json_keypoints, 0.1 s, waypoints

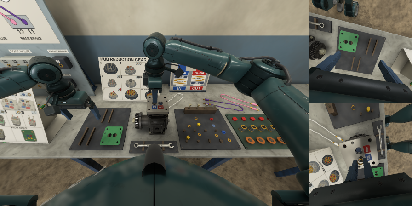R 444 -2 1011, 0 0 -100, -100 0 0, 17. L 371 297 974, 0 0 -100, 0 100 0, 110. Base. Head 0 46. Camera 110 1 1322, 70 0 -72, 0 -100 0
{"right": {"points": [443.9, -1.8, 1131.2, 462.0, -2.0, 1011.2, 425.4, -2.2, 1011.3]}, "left": {"points": [370.9, 296.4, 1093.9, 371.2, 361.7, 974.1, 371.0, 231.8, 973.8]}, "base": [0.0, 0.0, 0.000], "head": [-0.002, 0.800]}

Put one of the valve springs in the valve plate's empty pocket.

{"right": {"points": [444.4, -0.5, 1118.2, 460.6, 0.0, 998.1, 426.8, -0.3, 998.3]}, "left": {"points": [371.9, 296.5, 1094.1, 370.9, 361.6, 974.2, 371.7, 231.8, 974.0]}, "base": [-0.4, 0.1, 0.000], "head": [-0.003, 0.798]}
